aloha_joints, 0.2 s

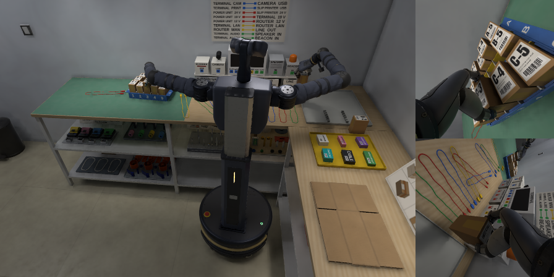R joints 105 63 -99 80 121 -65 -95, 613 -359 236, 51 -10 -85, -9 98 -17, 49, tips 15 15 124, 24 80 125, 6 78 125, -10 42 56, -22 42 51. L joints 98 76 -114 52 93 -33 -31, 533 779 131, 0 50 -87, -100 0 0, 73, tips 15 -4 124, 24 -92 125, 6 -92 125, -10 -43 56, -22 -42 51. Torso joints 680. Base. Camera -1237 -118 1091, 76 19 -62, 22 -98 -3
[1.715, 1.334, -1.998, 0.899, 1.615, -0.573, -0.540, 0.76, 0.015, -0.004, 0.124, 0.024, -0.092, 0.125, 0.006, -0.092, 0.125, -0.010, -0.043, 0.056, -0.022, -0.042, 0.051, 1.824, 1.095, -1.729, 1.395, 2.107, -1.137, -1.662, 0.51, 0.015, 0.015, 0.124, 0.024, 0.080, 0.125, 0.006, 0.078, 0.125, -0.010, 0.042, 0.056, -0.022, 0.042, 0.051, 0.680, 0.000, 0.000, 0.000]

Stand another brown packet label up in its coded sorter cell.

[1.661, 1.323, -1.997, 0.885, 1.644, -0.528, -0.543, 0.61, 0.016, -0.029, 0.123, 0.024, -0.079, 0.126, 0.006, -0.080, 0.125, -0.010, -0.043, 0.056, -0.022, -0.042, 0.051, 1.825, 1.096, -1.729, 1.397, 2.106, -1.138, -1.661, 0.35, 0.017, 0.040, 0.119, 0.022, 0.067, 0.123, 0.006, 0.065, 0.121, -0.010, 0.042, 0.056, -0.022, 0.042, 0.051, 0.680, 0.000, 0.000, 0.000]
